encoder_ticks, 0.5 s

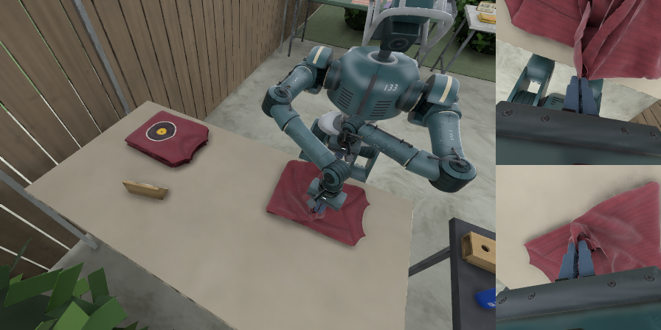R joints 95 9 -104 75 -81 78 -107, 501 3 937, -1 1 -100, -14 -99 -1, 4. L joints 84 14 -94 124 92 -85 119, 230 -1 936, -18 0 -98, 15 -99 -3, 2. Torso joints 409. Base. Camera 985 -37 1661, -57 -29 -77, -48 88 2
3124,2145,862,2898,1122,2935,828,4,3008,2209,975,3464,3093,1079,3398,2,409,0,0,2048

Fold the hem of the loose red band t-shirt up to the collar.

3069,2042,832,2819,1072,2875,976,1,2962,2325,892,3542,2964,1114,3482,0,409,0,0,2048
